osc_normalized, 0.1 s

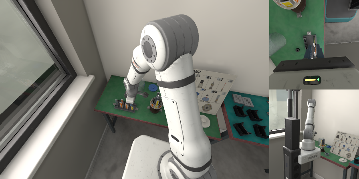R 363 306 869, 0 0 -100, -100 -6 0, 16. Base. Camera -6 172 1547, 58 18 -80, 30 -95 0

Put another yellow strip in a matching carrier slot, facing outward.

[0.001, 0.004, -0.014, -0.001, 0.000, 0.007, 0.71, 0.000, 0.000, 0.000]
